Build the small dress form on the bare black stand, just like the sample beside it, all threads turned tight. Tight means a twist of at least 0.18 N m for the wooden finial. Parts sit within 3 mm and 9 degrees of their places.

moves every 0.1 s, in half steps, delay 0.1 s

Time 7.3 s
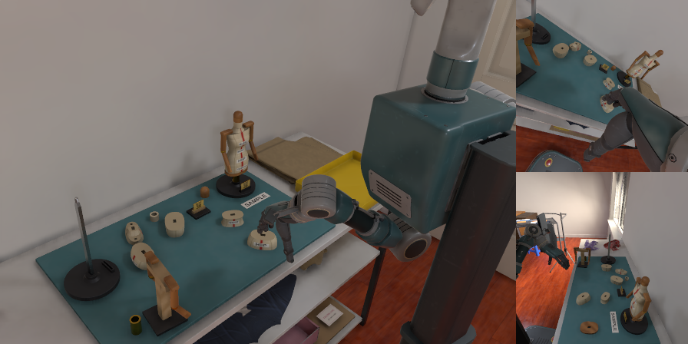C532 R524676449500600499447501585096t515488623i521606624m504606625r487607622l472604602e601671455

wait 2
R498498500
R494496500502496502500
R490492501502494504500e493498520
R486490503502492506500e488498527
R480488503501492508500e486496531
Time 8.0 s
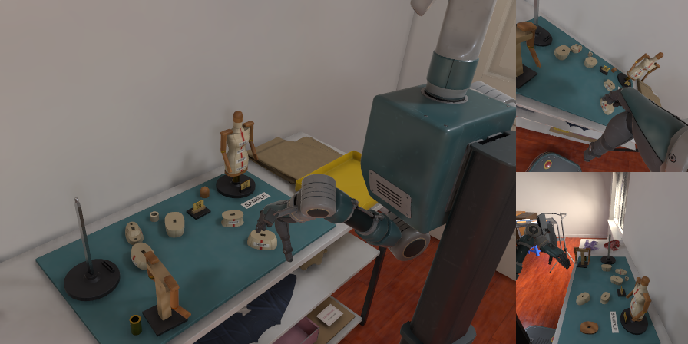C532 R523675449499600500445499583096t515488623i521606624m504606625r487607622l472604602e601671457

R476484500503488510500e484494535
R474482502503486510500e481490543
R474480502503484510500e479488549
R472476502503482512500e477486555
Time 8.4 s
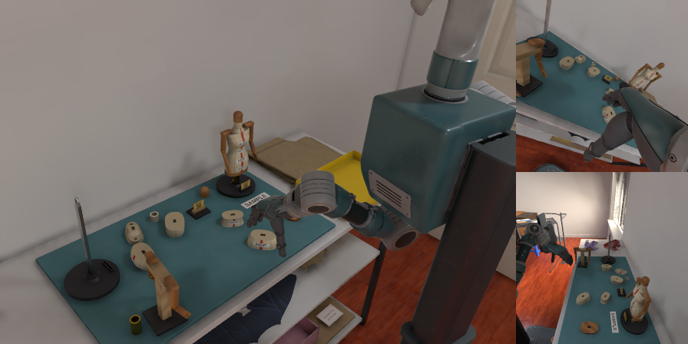C532 R517671450491600501438493578096t515488623i521606624m504606625r487607622l472604602e596669467

R472474500503480512500e474482558
R470474498505480512500e470476564
R472474498505478510500e470470568
R474472496505476510500e470464570
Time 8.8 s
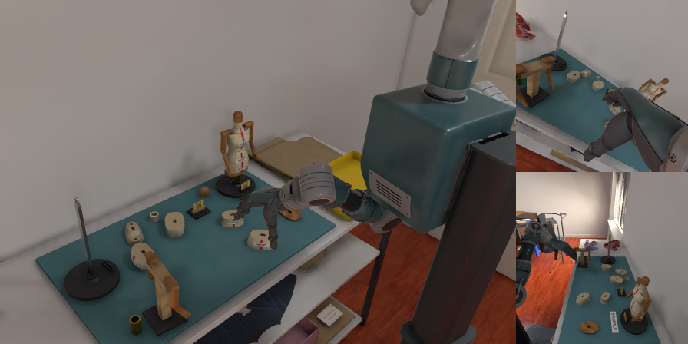C532 R510666451482598503428485568096t515488623i521606624m504606625r487607622l472604602e589664480

R476472496505474508500e467456574
R480474495508472506500e467448576
R484476497508472504500e469442576
R488478497506474502500e469434574
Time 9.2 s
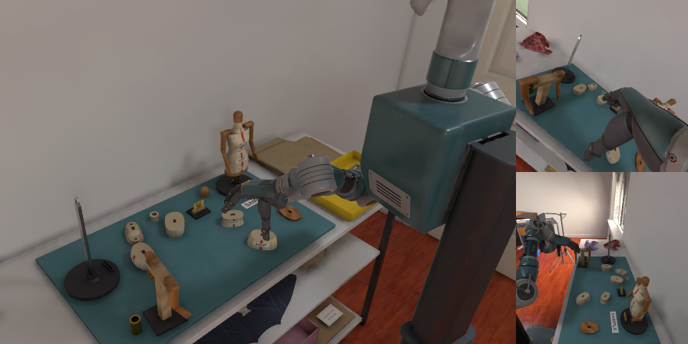C532 R505660450476597504417478552096t515488623i521606624m504606625r487607622l472604602e583653496

R492480499506474498500e469426574
R498484502508476497500e471416572
R504486506508476495500e474408568
R507488510508478493500e478402565
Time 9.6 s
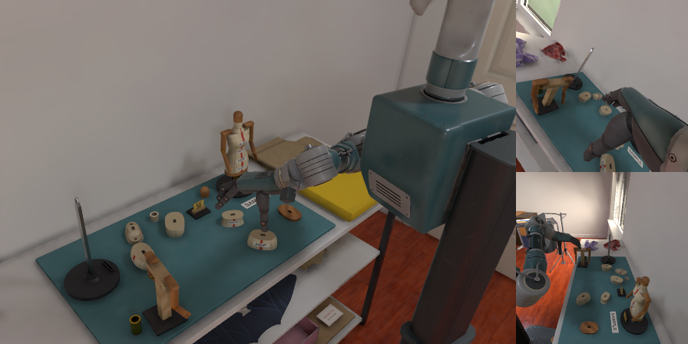C532 R503657451476597504410476537096t515488623i521606624m504606625r487607622l472604602e578641507

R513490515509482489500e480396557
R517490521509484487500e485388549
R522490527511488485500e491386546
R526490534509492483500e496380538
